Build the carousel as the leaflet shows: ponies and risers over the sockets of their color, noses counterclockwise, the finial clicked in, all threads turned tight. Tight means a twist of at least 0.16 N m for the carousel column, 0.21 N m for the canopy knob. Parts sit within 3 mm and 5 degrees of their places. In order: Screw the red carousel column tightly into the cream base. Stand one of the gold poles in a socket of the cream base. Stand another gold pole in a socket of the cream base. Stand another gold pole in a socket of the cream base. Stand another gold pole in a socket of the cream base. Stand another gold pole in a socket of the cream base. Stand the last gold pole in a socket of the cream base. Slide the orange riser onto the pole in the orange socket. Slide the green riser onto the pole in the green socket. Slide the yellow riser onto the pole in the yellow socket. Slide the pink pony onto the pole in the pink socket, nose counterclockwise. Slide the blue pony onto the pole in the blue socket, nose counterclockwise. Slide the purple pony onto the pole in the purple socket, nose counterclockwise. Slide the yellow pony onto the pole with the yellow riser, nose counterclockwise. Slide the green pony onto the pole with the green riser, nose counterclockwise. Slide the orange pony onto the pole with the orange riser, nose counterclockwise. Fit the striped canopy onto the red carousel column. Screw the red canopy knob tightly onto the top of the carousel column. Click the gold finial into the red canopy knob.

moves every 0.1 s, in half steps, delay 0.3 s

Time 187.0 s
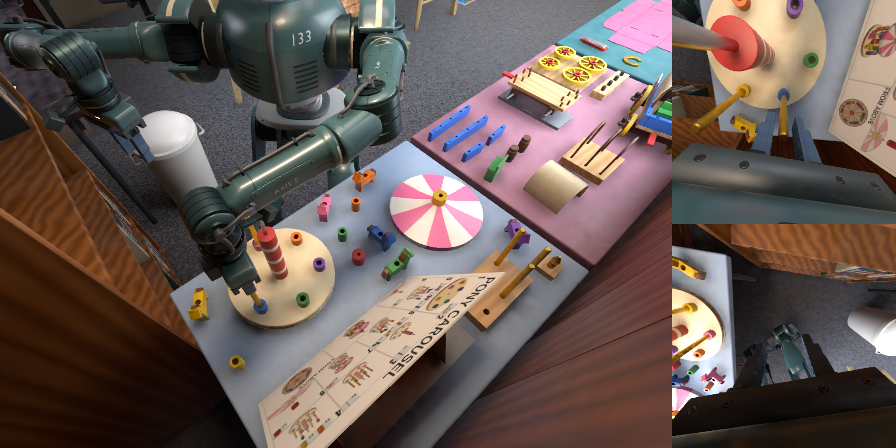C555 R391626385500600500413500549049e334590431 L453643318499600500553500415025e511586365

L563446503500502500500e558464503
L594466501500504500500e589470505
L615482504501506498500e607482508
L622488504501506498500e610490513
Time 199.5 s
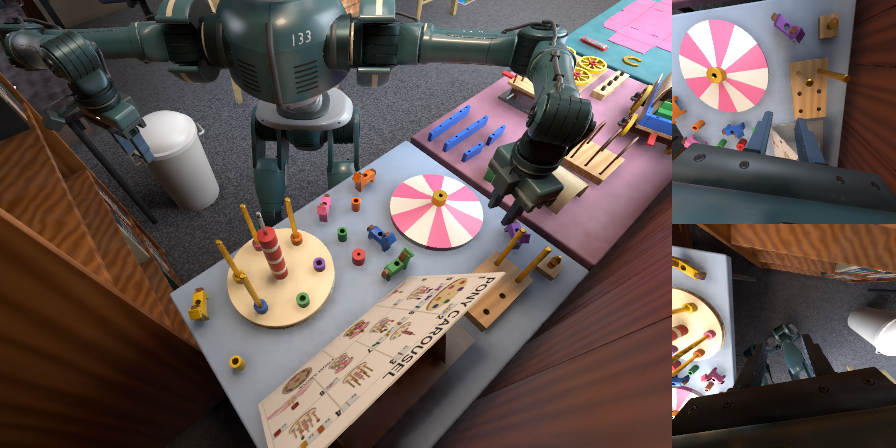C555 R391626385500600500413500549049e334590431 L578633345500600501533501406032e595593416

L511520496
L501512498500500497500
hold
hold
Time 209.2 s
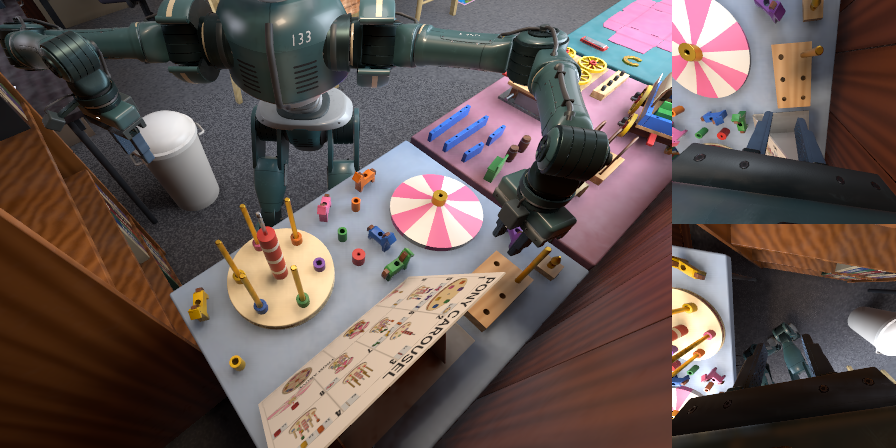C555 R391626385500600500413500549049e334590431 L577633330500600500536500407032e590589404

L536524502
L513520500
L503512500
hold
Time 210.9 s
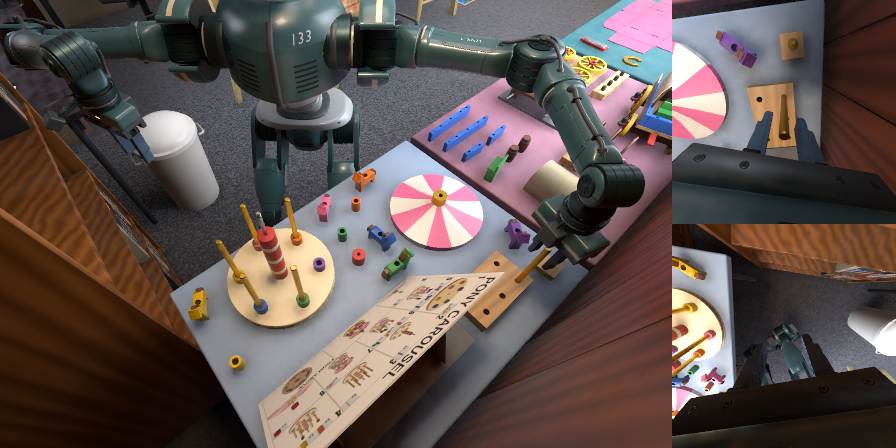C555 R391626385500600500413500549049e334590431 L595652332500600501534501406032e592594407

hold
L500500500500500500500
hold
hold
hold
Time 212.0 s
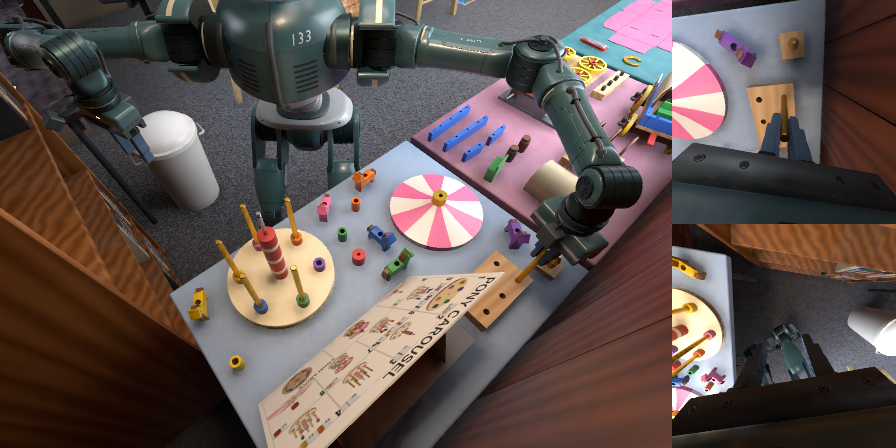C555 R391626385500600500413500549049e334590431 L595652332500600501534501406011e592594407

L484448501
L466444505
L432452507
L403466509
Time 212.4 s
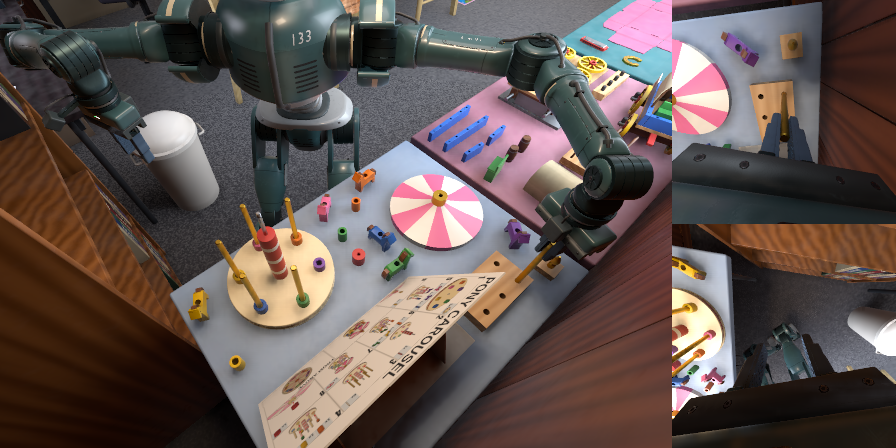C555 R391626385500600500413500549049e334590431 L594644332500600501534501406011e592592407

L384480511e495486496
L380488513e491484488
L379492511e486484479
L379492511
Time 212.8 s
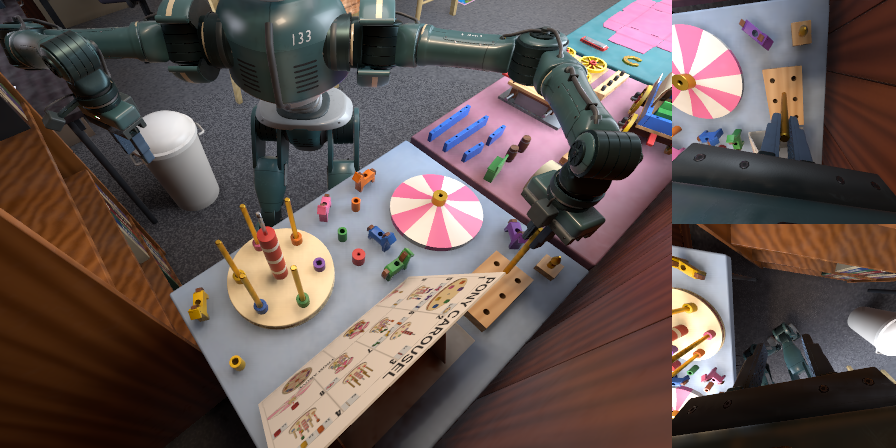C555 R391626385500600500413500549049e334590431 L579635333500600500534500406011e591590406

L379492511
L378492513
L378492513
L379490511e458474453
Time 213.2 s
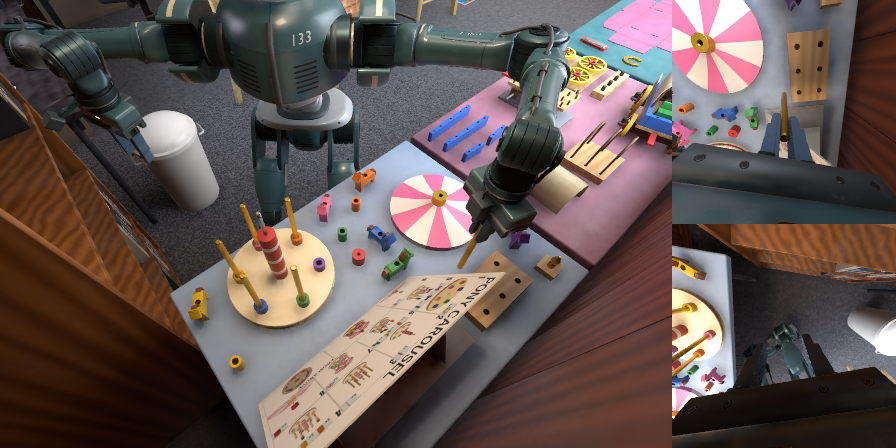C555 R391626385500600500413500549049e334590431 L554634336501600501534500406011e587587401

L379492511e452472451
L379492511499500502500e444476448
L379492511e438478449
L379490511e430476450
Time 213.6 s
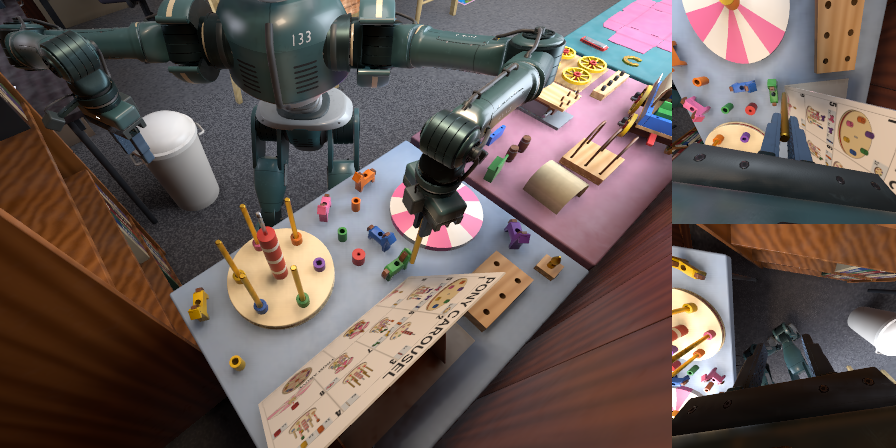C555 R391626385500600500413500549049e334590431 L528632338501600501534501406011e578582390

L380492513e420476450
L383498512
L402516511
L424532508
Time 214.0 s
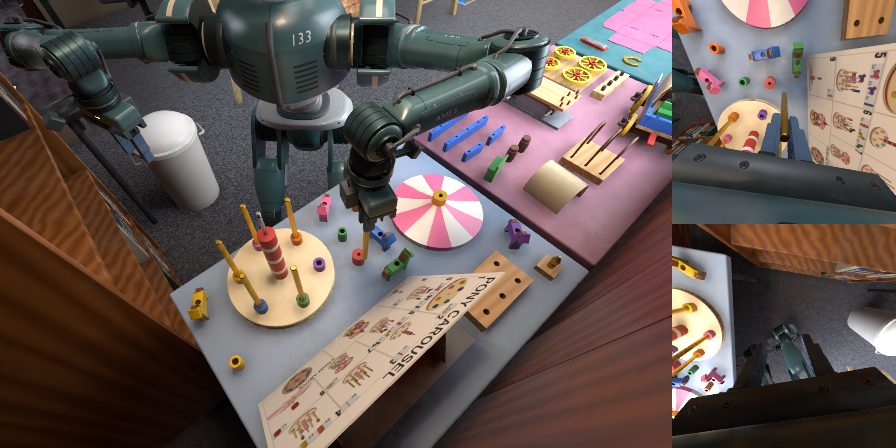C555 R391627385500600500413500549049e334590431 L503630341500600501534500406011e564577379

L458536503
L484530501
L499520502
hold
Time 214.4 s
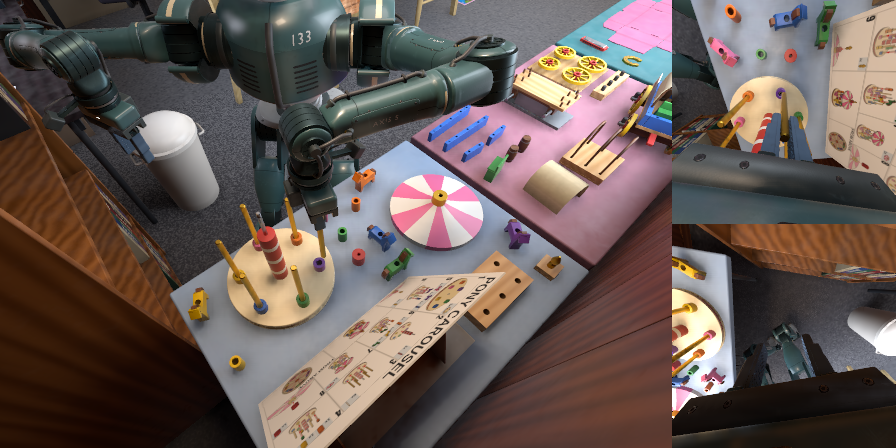C555 R391626385500600500413500549049e334590431 L484634343501600501534500406011e552578373

hold
L501500498
hold
hold
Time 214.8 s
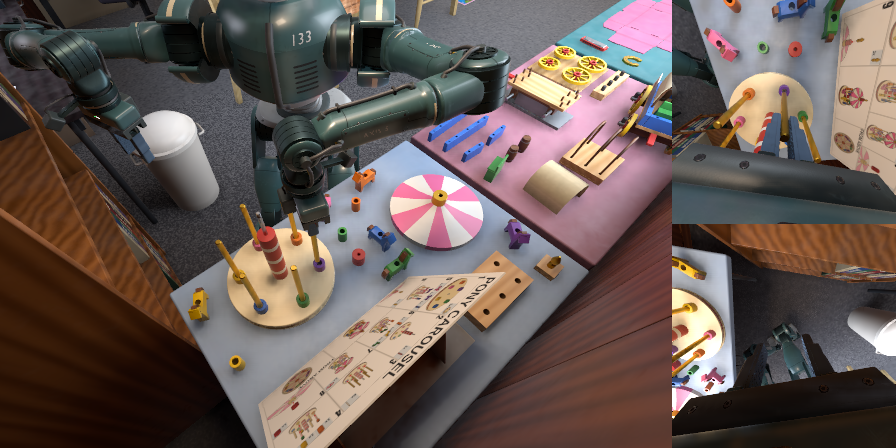C555 R391626385500600500413500549049e334590431 L483638343500600500535500406011e552579372

hold
L502506501
L503512502
L503516502
L502512501
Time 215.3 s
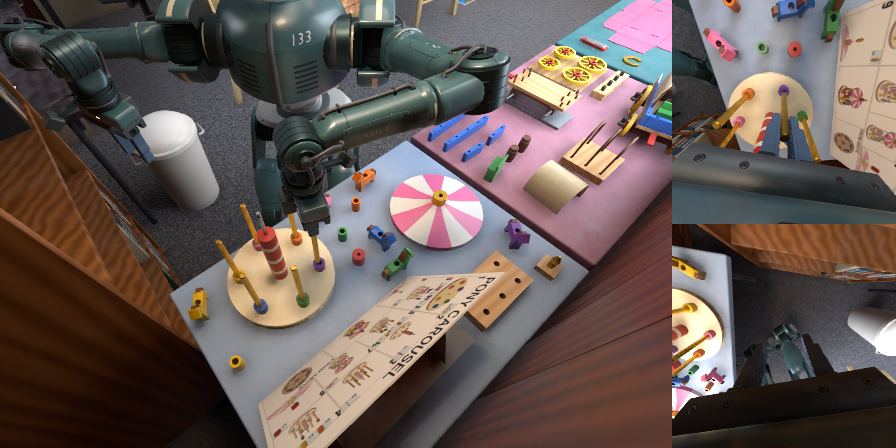C555 R391626385500600500413500549049e334590431 L483638343500600500534500406011e552580372

L500510500
L501510498e500498500
L501512498
L500512500
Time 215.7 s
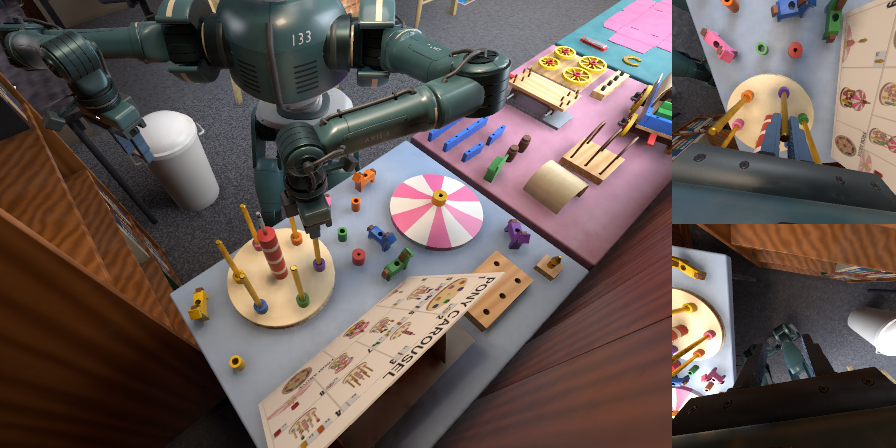C555 R391626385500600500413500549049e334590431 L484640343500600500534500406011e553581372

L500518500
L500522500
L500520500
L500514500
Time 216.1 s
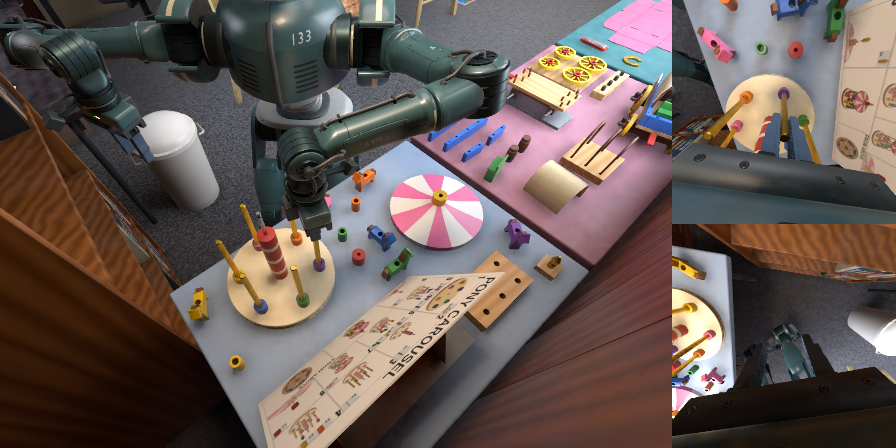C555 R391626385500600500413500549049e334590431 L484643343500600501534501406011e553581372

hold
L500502500
hold
hold
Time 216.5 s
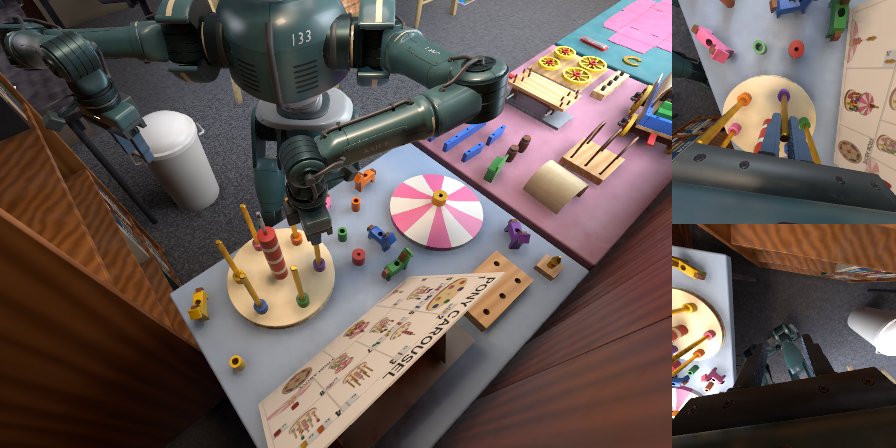C555 R391626385500600500413500549049e334590431 L484646343500600500534500406011e552583371

L500502500500500500514
hold
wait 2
L500492500
L500478500
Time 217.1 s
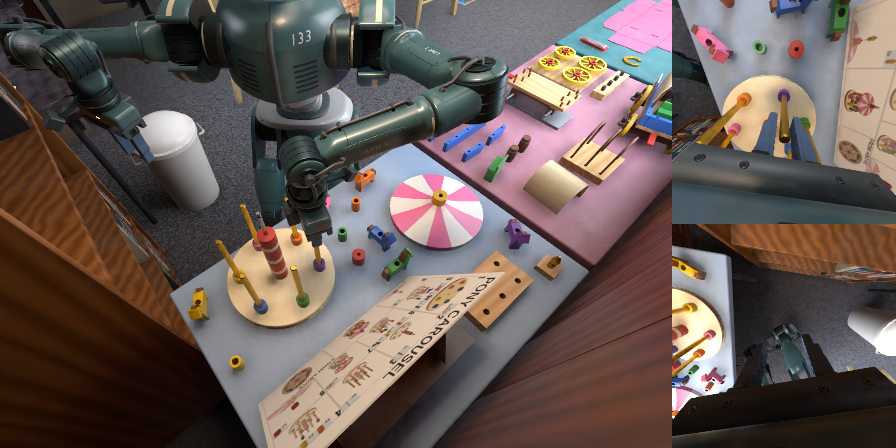C555 R391626385500600500413500549049e334590431 L484647343500600501534500406025e552583371

L502456501500500500518
L504434505501500498500
L510430520504498495500e500462513
L518448536504496491500e504462515
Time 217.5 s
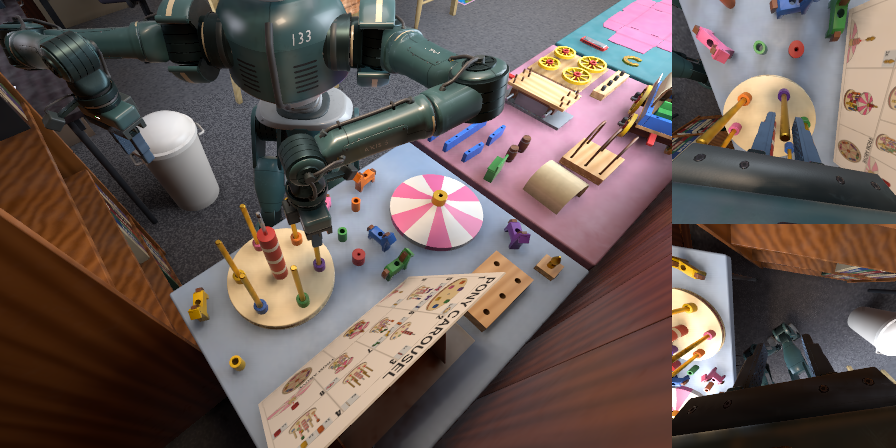C555 R391626385500600500413500549049e334590431 L484645343500600500534500406025e553582372

L528482553506492485500
L537516568507490480500
L543546580510490477500
L544568588511488476500
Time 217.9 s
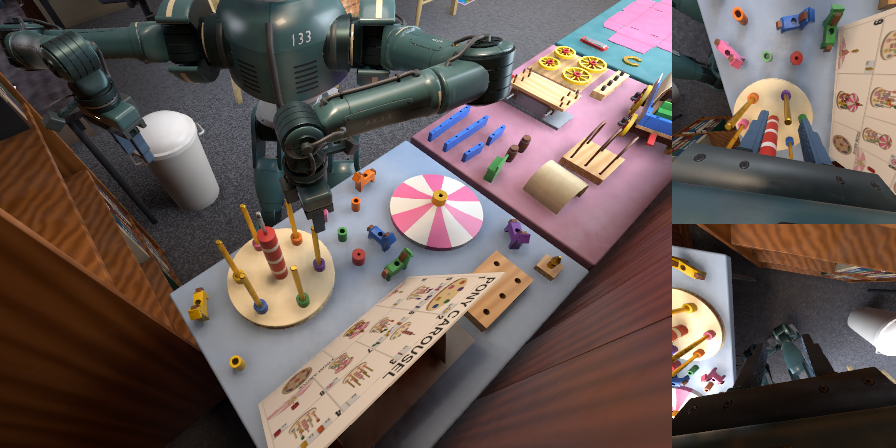C555 R391626385500600500413500549049e334590431 L486632348505600503536501407043e554575375

L545582589512488477500e508522496
L544586588512488477500e503524492
L543584585512488477500e498530489
L540582583513490480500e492536487
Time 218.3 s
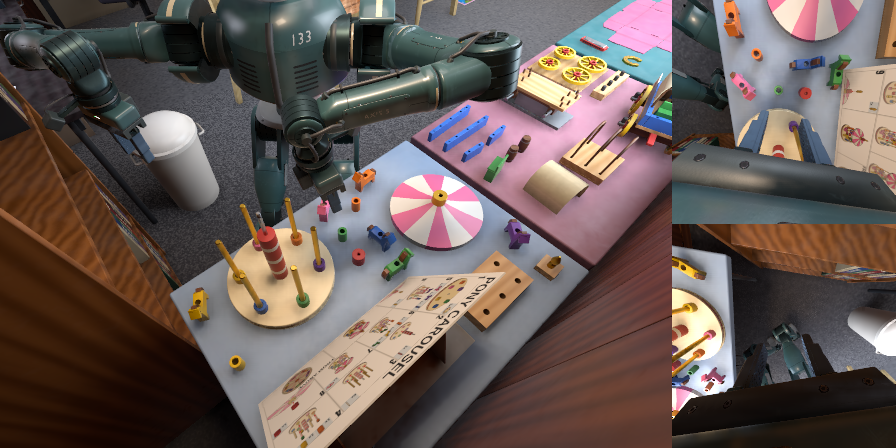C555 R391626385500600500413500549049e334590431 L495642366521597510544500410043e557578375

L536576572510492483500
L528566559508494489500
L518554539505496494500
L510542520
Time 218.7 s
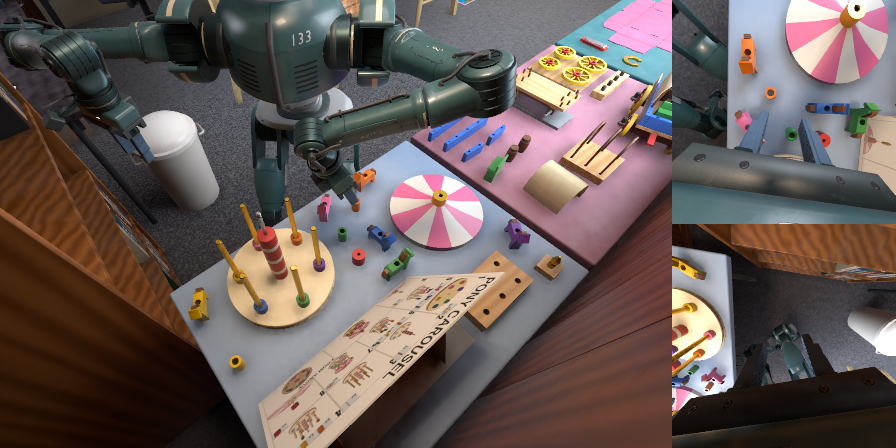C555 R391627385500600500413500549049e334590431 L504660383534592521551500414043e556585373

L502528507
hold
L498504499
hold
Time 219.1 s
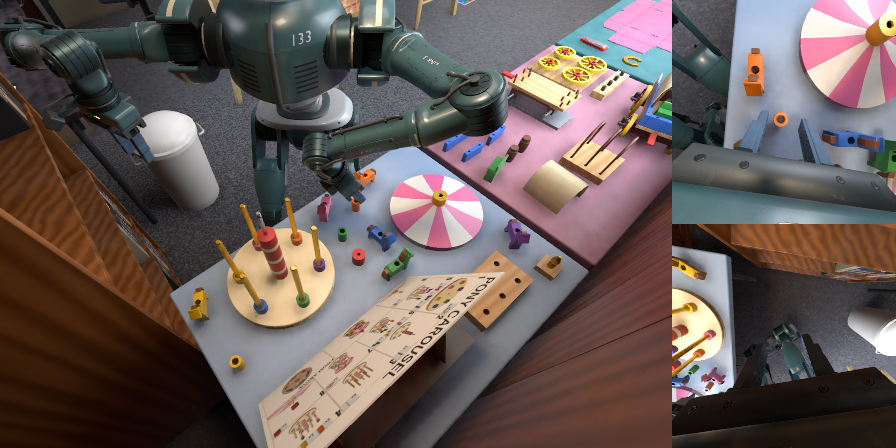C555 R391626385500600500413500549049e334590431 L508670390538589524553501415043e555590371

hold
L500500500
hold
hold
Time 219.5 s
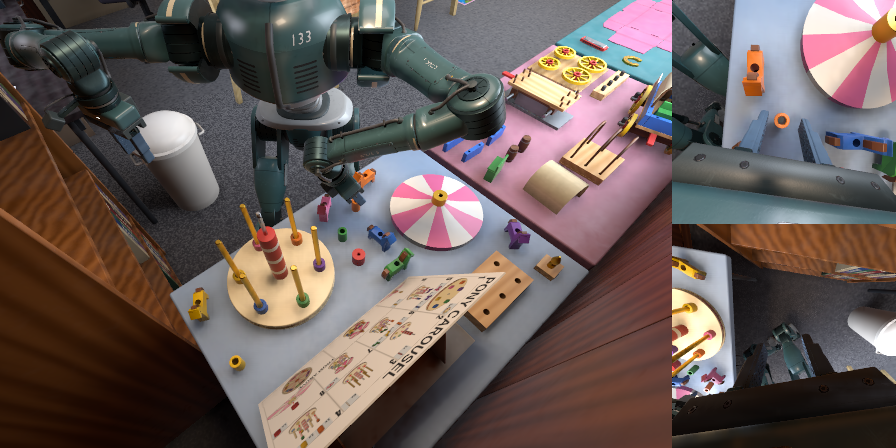C555 R391626385500600500413500549049e334590431 L507671390538590524553501415043e555591371

L502516501
L502532501
L502542501
L500538500
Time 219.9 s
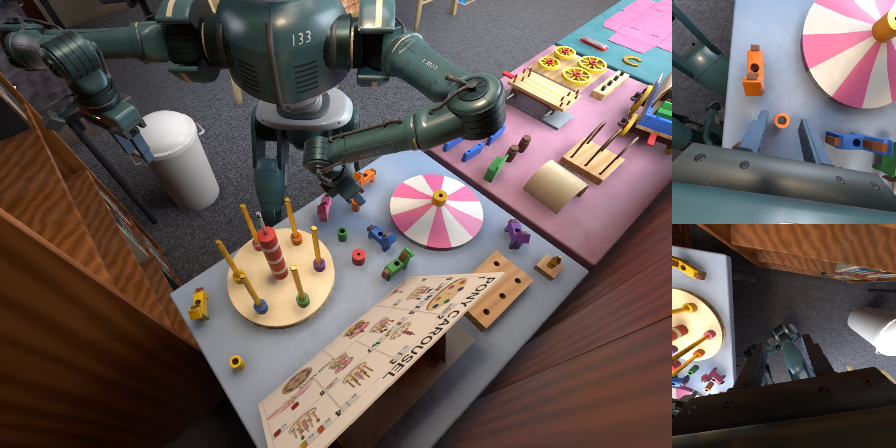C555 R391626385500600500413500549049e334590431 L507672391537590524553501415043e555591371

L499524502
L500508500497500500500
hold
L500500500500500500460
